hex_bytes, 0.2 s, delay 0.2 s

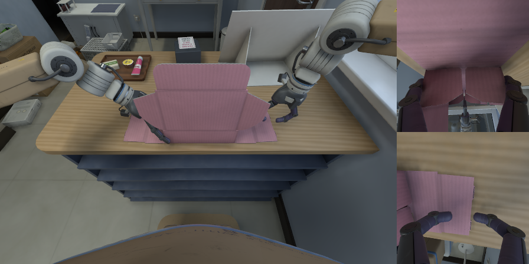R 248 427 348, -14 99 0, 99 14 0, 36, tips 0 -27 130, 0 26 130. L -100 421 345, 68 73 1, -1 -1 100, 126, tips 0 83 141, 0 -79 143. Base. Head 0 54. Camera 1310, 0 82 58, 100 0 0

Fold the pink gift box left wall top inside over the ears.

7FF81B845800800800B70800800800800800800800800800800800800000800800800800800800800800800800800
